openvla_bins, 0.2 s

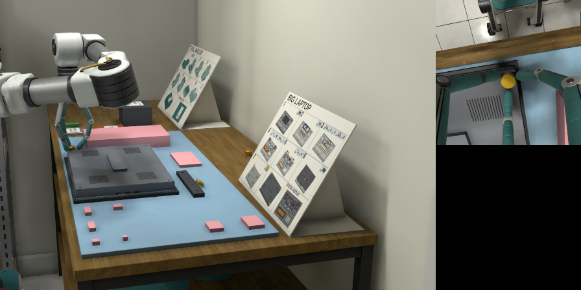R -432 2 1831, -2 96 27, 39 -24 89, 28, tips 0 -21 200, 17 10 199, -18 10 199. Base. Camera 553, 1 -96 -27

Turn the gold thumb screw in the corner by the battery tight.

128 129 129 130 61 108 29 128 133 127 125 127 128 131 126 128 128 128 128
